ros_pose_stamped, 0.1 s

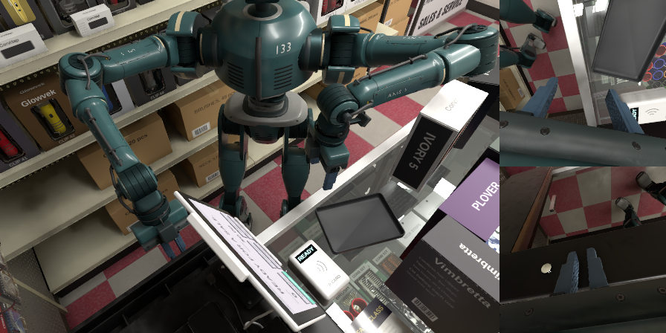R 594 -137 50, 29 28 -92, -71 71 -1, 14. L 386 173 126, 1 -1 -100, 94 35 0, 70. Camera 873 86 753, -61 -10 -79, -12 99 -4
right_pose: {position: {x: 0.5943, y: -0.1367, z: 0.0504}, orientation: {x: -0.376, y: 0.903, z: 0.074, w: 0.191}}
right_gripper: {position: 0.0144}
left_pose: {position: {x: 0.3862, y: 0.1731, z: 0.1255}, orientation: {x: 0.568, y: 0.823, z: -0.002, w: 0.005}}
left_gripper: {position: 0.0700}

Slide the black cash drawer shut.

right_pose: {position: {x: 0.6175, y: -0.1131, z: 0.0514}, orientation: {x: -0.377, y: 0.903, z: 0.075, w: 0.195}}
left_pose: {position: {x: 0.3862, y: 0.1732, z: 0.1259}, orientation: {x: 0.568, y: 0.823, z: -0.003, w: 0.005}}
